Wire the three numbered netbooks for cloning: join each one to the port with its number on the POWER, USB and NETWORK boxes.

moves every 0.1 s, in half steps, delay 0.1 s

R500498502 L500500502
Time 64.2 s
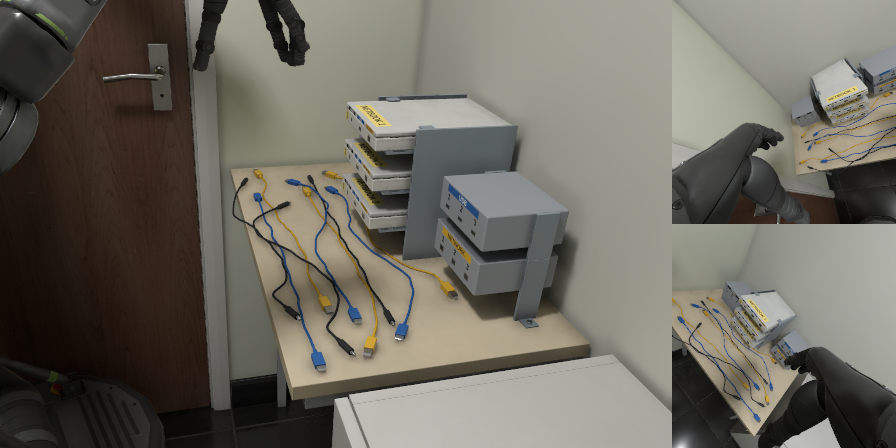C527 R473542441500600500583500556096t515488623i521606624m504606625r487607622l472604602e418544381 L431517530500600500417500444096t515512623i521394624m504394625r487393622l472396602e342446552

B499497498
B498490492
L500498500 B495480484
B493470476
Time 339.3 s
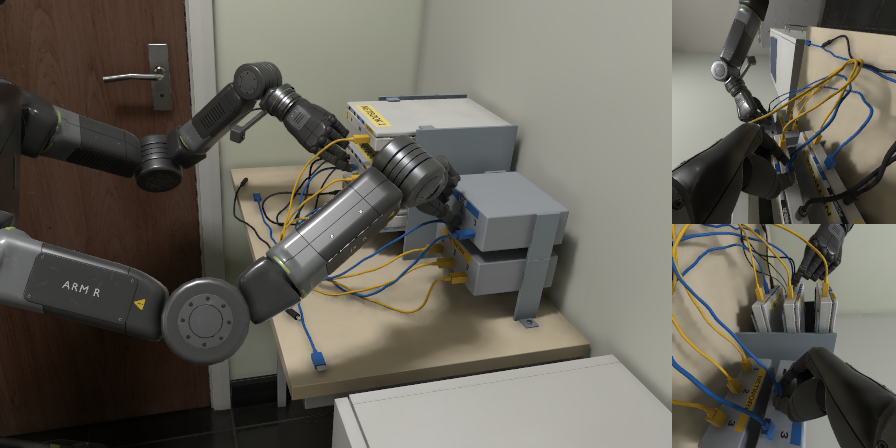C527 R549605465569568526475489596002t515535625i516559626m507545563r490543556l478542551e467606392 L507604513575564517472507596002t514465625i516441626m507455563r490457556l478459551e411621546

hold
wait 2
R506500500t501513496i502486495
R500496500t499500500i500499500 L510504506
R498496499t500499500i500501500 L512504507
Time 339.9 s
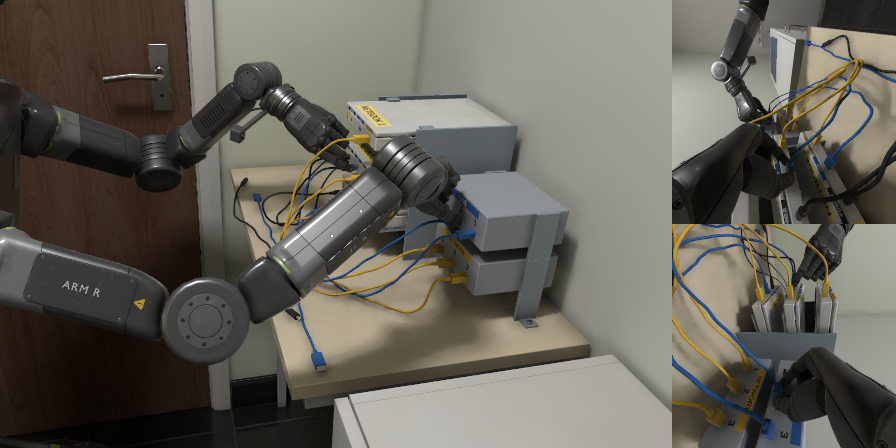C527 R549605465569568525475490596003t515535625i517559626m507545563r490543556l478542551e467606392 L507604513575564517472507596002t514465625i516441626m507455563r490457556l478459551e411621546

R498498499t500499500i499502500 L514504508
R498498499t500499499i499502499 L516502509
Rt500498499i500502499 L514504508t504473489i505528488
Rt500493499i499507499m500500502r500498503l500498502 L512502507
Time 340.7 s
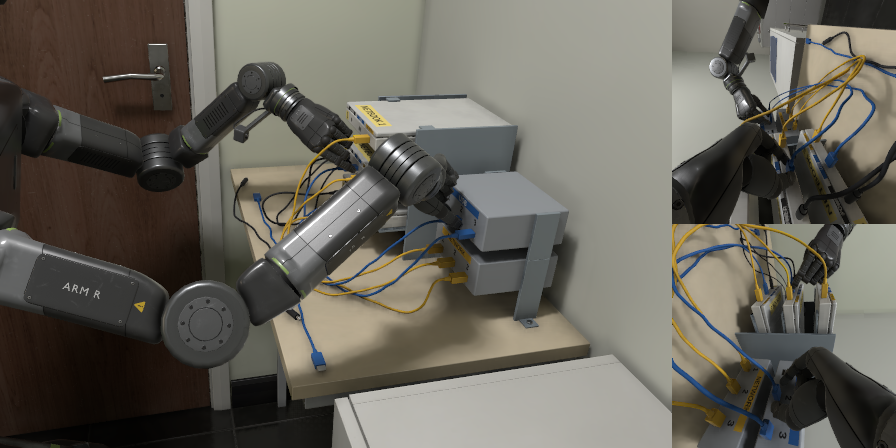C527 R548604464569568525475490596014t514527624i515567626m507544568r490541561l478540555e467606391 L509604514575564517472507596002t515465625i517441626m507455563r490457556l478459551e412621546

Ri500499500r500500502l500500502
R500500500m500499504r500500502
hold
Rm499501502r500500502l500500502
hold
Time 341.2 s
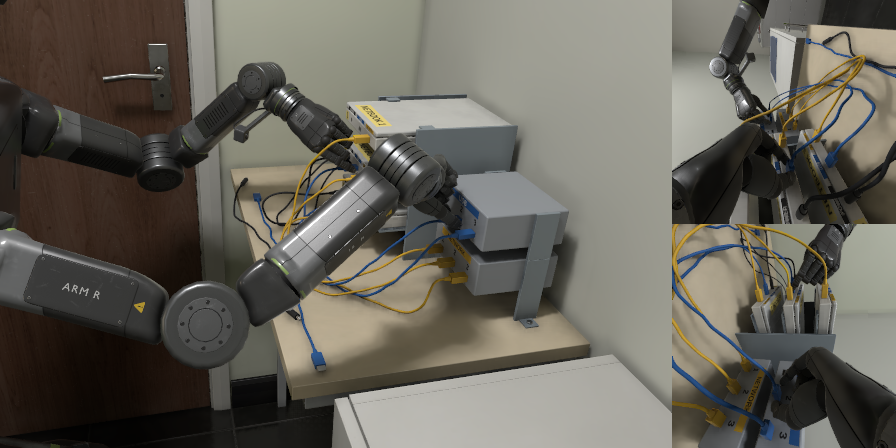C527 R548604464569568525475490596013t515527624i515567626m506543574r490541565l478540559e467606391 L509604514575564517472507596002t515465625i517441626m507455563r490457556l478459551e412621546

hold
R504502502m500500501r500499501
Rl501499501
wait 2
L507500505t502479493i503521492
R500498500 L501496503t501493498i501507498
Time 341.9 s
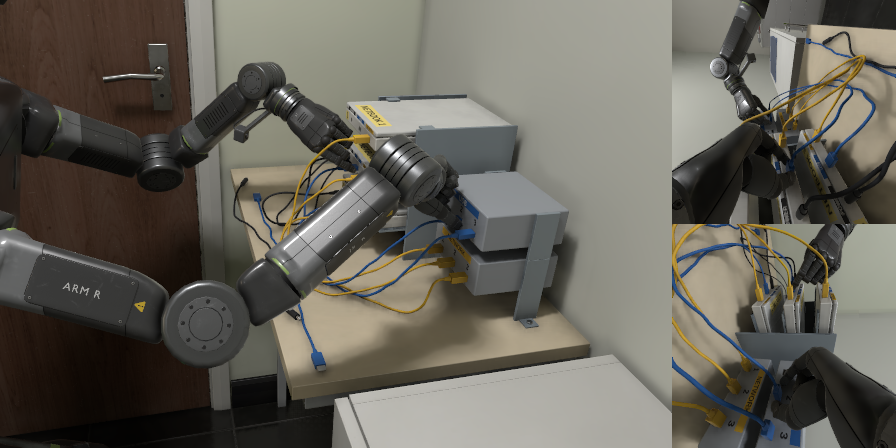C527 R549605465569568525475490596013t515527624i515567626m506543574r490540566l479539560e467606391 L509604514575564517472507596002t516465625i517441626m507455563r490457556l478459551e412621546

R493492497 L499496502t500501500i499500500
R480482492 L497498501t499501500i497499500
R457474478500504500500 L497498501t499502500i499499500
R438470466500510500500 L494496500t499502499i499498499
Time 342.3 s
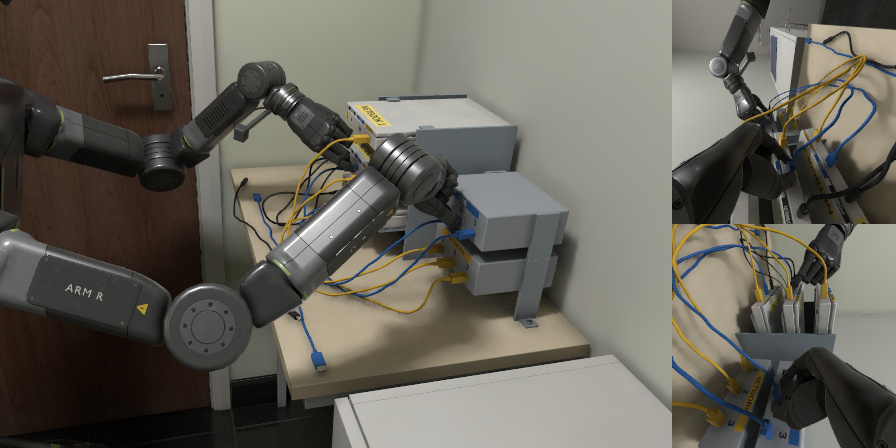C527 R547603464569568525475490596013t515527624i515567626m506543574r490540566l479539560e467608388 L509604514574564518471507596005t516467625i517438627m507455563r490457556l478459551e412621546

R431480457498522499500 L486490498t499505500i499495499m500500502r500501501l500501501
R436494456499532497500 L472482499t500506500i499494498m500502504r500501502
R442508461499540497500 L447476509500494500500t500504500m500501507r500502506l501502505
R448516464498542499500 L425476519500484500500i499499500m500500504r500501504l501501504
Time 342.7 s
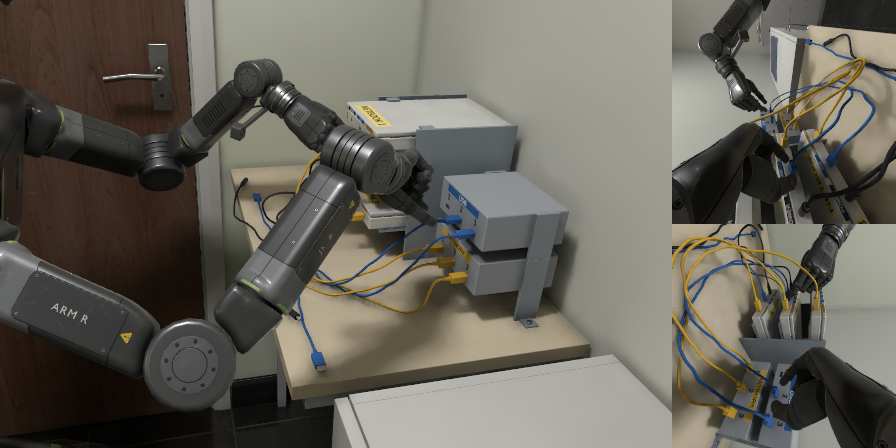C527 R534600455573567512492490599013t515527624i515567626m506543574r490540566l479539560e463615377 L505602514575564518471507595012t515472625i516433625m507457566r490458557l478459552e409621548

R455520468498542499500 L417486529500470500500m499500506r500503504l501502504
R458522470498544499500 L422498533500458500500m499500505r500502504l501500504e455524520
R464524472498544499500 L435512536501452498500m500501503e461528510
R466524473498544499500 L446520536501450498500m500500502e468526504
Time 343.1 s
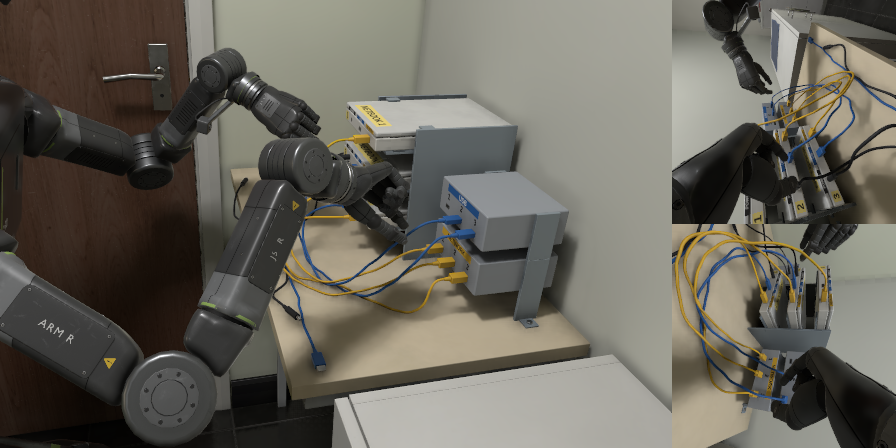C527 R525605448574566490521491597013t515527624i515567626m506543574r490540566l479539560e459620374 L489600521569564534451507587013t515473624i515433626m506457573r490461563l479461558e400625553

R468526474496544498500 L455528536502450501500m500499501r500499501l500500501e474524500
R468524474497544497500 L460530533502450501500r500499501l500500501
R468524472497544497500 L465532533502448501500r500499501
R468526472496544498500 L469534535501448498500
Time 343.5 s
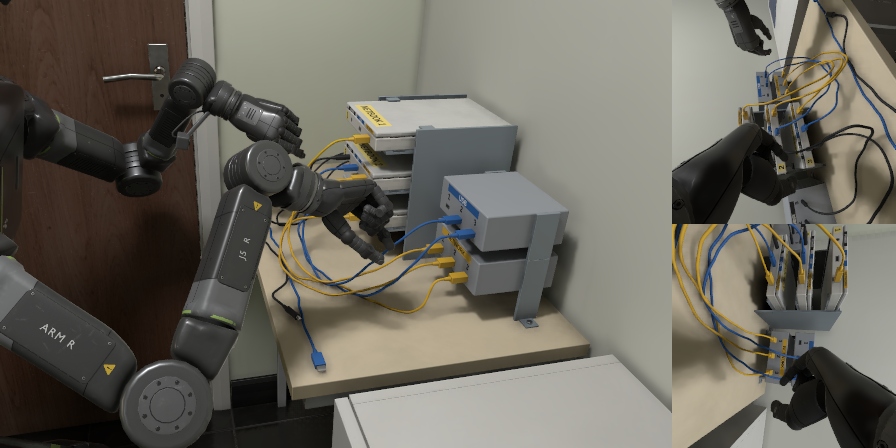C527 R519610441568565467549492587013t515527624i515567626m506543574r490540566l479539560e457625377 L480606529554563556424507565013t515473624i515433626m506456574r490460565l479461559e396630553

R470526473496544498500 L471534534501448498500
R469528475498544499500 L473536534503448499500
R468528474498544499500 L473534534503448499500
R468530472496544498500 L472536536503450499500
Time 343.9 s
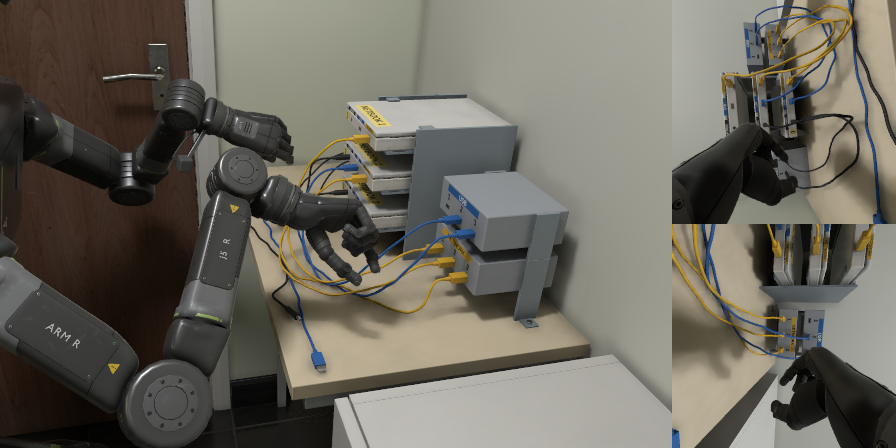C527 R513616435556564447573492568013t515527624i515567626m506543574r490540566l479539560e455628382 L474613537531562572406508534013t515473624i515433626m506456574r490460566l479461560e394634549

R467534469496542498500 L471538540502450501500
R465538469497542497500e481528520 L471542544502450501500
R465540469497540497500e455558542 L470546546501452498500
R465546469498538499500e432578554 L470550546501456498500
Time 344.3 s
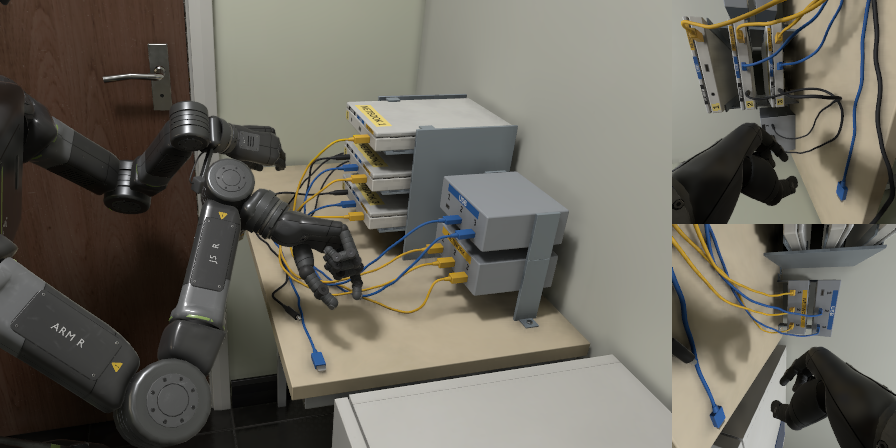C527 R505623429539562432590492544013t515527624i515567626m506543574r490540566l479539560e451635387 L467621545505562579400508500013t515473624i515433626m506456574r490460566l479461560e392638547

R468550472497528501500e429570540 L473554541502466501500
R475548477498516499500e440552519 L478552532502478501500
R485536485498506499500e461532501 L487540516
R494522493 L493524506
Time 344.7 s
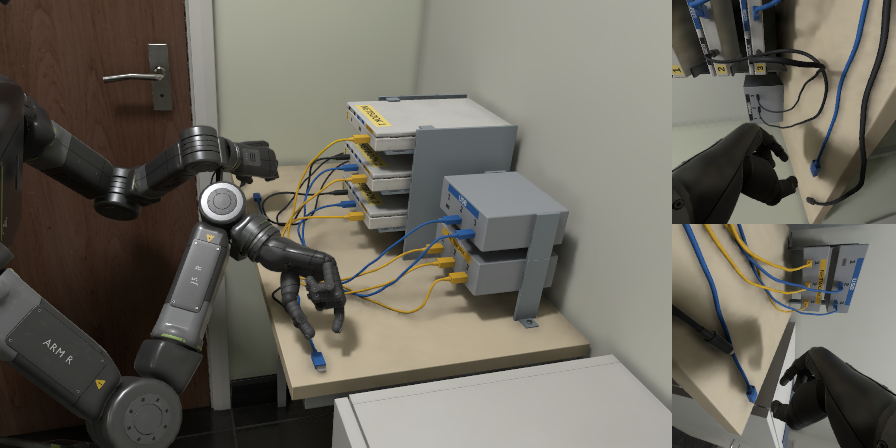C527 R499633423527561426596492528013t515527624i515567626m506543574r490540566l479539560e439646392 L462632553488561578403508479013t515473624i515433626m506456574r490460566l479461560e386641547

R499508497 L500510500500500500500
R499504497 L500504500
hold
hold
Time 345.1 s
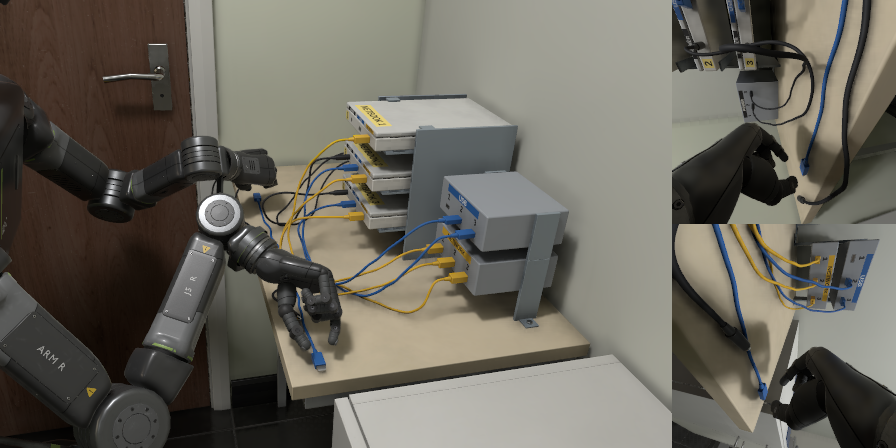C527 R499635423527561426596492528013t515527624i515567626m506543574r490540566l479539560e438647391 L462635554488561578403508478013t515473624i515433626m506456574r490460566l479461560e385641547

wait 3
R499496497
R497496497
hold
hold
